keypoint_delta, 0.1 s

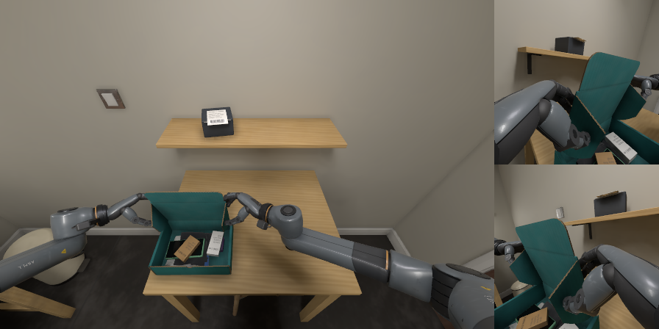R -73 547 359, -78 62 -7, -32 -31 90, 47, tips 17 15 124, 26 79 125, 6 79 125, -15 79 121. L -310 549 359, 77 63 -5, -30 30 -91, 46, tips 17 -16 124, 26 -78 125, 6 -78 125, -15 -79 121. Base. Head 0 42. Camera 1520, 0 67 74, 100 0 0

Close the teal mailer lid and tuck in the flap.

R499506480499504522502496510t500500500i500498500m500499500r500500500 L501505480501506522499497510t501500500i500500500m500501500r500500500 B500500500 E499500
